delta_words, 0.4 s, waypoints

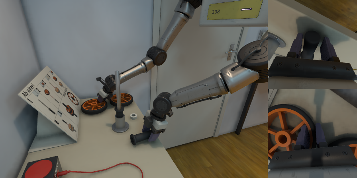R -222 443 839, -52 80 30, 49 0 87, 19. L 64 449 509, -30 95 3, 45 18 -87, 46. Base. Camera 475, -1 40 91, 100 1 0

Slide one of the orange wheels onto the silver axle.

R right 0 tipaway 0 close 19 L left 1 tipaway 0 close 46 B500500500
